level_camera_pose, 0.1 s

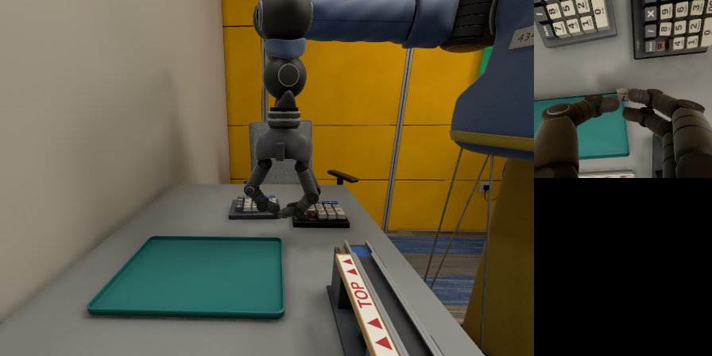R 30 221 476, 0 100 0, 98 0 -20, 7, tips 0 -17 159, 15 16 161, -15 10 158. Base. Camera 286, 0 29 96, 100 1 0
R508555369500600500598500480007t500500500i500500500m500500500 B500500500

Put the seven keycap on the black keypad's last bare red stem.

R512555374499600500583500444000t500504498i500494497m500499500
